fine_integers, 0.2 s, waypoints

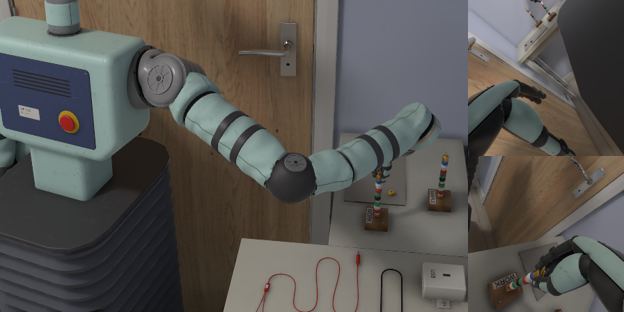R 241 -606 132, -1 0 -100, 74 67 -1, 7, tips 12 29 105, 20 49 106, 5 47 105. L 249 60 81, 0 0 -100, -42 91 0, 81, tips 13 10 103, 18 -89 104, 3 -90 105. Base. Camera -1062 -901 1102, 74 36 -57, 42 -91 -4
24109,-60649,13225,-12669,-28680,79,674,1224,2863,10462,2046,4943,10566,500,4651,10502,24913,5989,8110,6745,-30658,3,8060,1279,1035,10331,1780,-8905,10425,344,-8953,10525,0,0,0

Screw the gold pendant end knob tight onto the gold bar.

23996,-60597,13273,-23848,-20430,97,0,1373,4164,10014,1856,4105,10279,501,4444,10313,24921,6017,8118,6893,-30668,56,8060,1268,1030,10332,1784,-8902,10426,339,-8951,10525,-8,-3,-5
